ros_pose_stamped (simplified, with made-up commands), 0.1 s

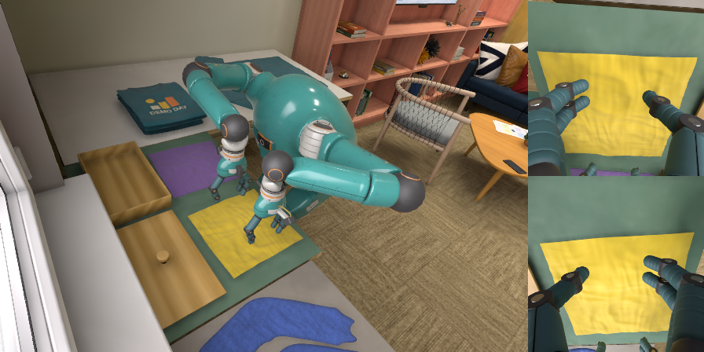R 396 211 65, 0 0 -100, -99 -13 0, 68, tips 0 -43 146, 12 42 146, -12 42 146. L 369 382 64, -1 0 -100, 99 13 -1, 67, tips 0 43 146, 12 -42 147, -12 -42 147. Base. Camera 726 820 724, -46 -62 -64, -86 49 14
right_pose: {position: {x: 0.3957, y: 0.2106, z: 0.0648}, orientation: {x: 0.751, y: -0.661, z: -0.001, w: 0.001}}
right_gripper: {position: 0.0677}
right_thumb: {thumb_x: 0.0000, thumb_y: -0.0430, thumb_z: 0.1457}
right_index: {index_x: 0.0115, index_y: 0.0418, index_z: 0.1464}
right_middle: {middle_x: -0.0115, middle_y: 0.0418, middle_z: 0.1464}
left_pose: {position: {x: 0.3691, y: 0.3823, z: 0.0638}, orientation: {x: -0.660, y: -0.751, z: 0.004, w: 0.006}}
left_gripper: {position: 0.0671}
left_thumb: {thumb_x: 0.0000, thumb_y: 0.0426, thumb_z: 0.1458}
left_index: {index_x: 0.0115, index_y: -0.0415, index_z: 0.1468}
left_middle: {middle_x: -0.0115, middle_y: -0.0415, middle_z: 0.1468}
base: {forward: 0.0000, left: 0.0000, turn_left: 0.000}

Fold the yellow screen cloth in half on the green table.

right_pose: {position: {x: 0.3943, y: 0.2144, z: 0.0378}, orientation: {x: 0.749, y: -0.663, z: -0.001, w: 0.001}}
right_gripper: {position: 0.0684}
right_thumb: {thumb_x: 0.0000, thumb_y: -0.0430, thumb_z: 0.1456}
right_index: {index_x: 0.0115, index_y: 0.0422, index_z: 0.1465}
right_middle: {middle_x: -0.0115, middle_y: 0.0422, middle_z: 0.1465}
left_pose: {position: {x: 0.3686, y: 0.3863, z: 0.0378}, orientation: {x: -0.663, y: -0.748, z: 0.008, w: 0.008}}
left_gripper: {position: 0.0676}
left_thumb: {thumb_x: 0.0000, thumb_y: 0.0428, thumb_z: 0.1458}
left_index: {index_x: 0.0115, index_y: -0.0421, index_z: 0.1467}
left_middle: {middle_x: -0.0115, middle_y: -0.0421, middle_z: 0.1467}
base: {forward: -0.0001, left: 0.0000, turn_left: 0.000}
